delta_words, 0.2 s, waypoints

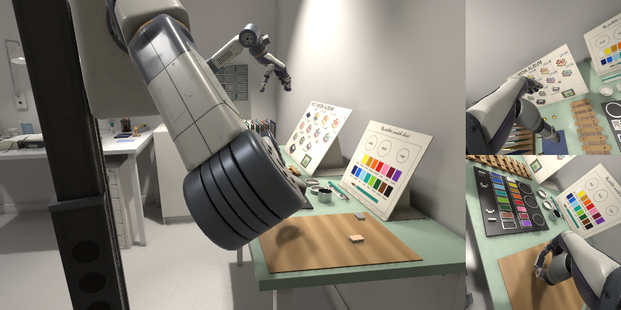R 123 350 657, 0 100 0, 73 1 69, 14, tips 15 27 124, 15 68 125, 6 45 63, -10 43 56, -22 42 51. L 169 50 1106, 0 100 0, -94 0 -34, 96, tips 15 12 123, 21 -106 124, 4 -106 125, -13 -107 122, -28 -104 102. Base. Camera 398, -1 28 96, 100 3 0

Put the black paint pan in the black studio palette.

R left 8 away 28 cw 9 close 14t501508499i501492498m500499500r500501500l500500500 L right 0 B500500500
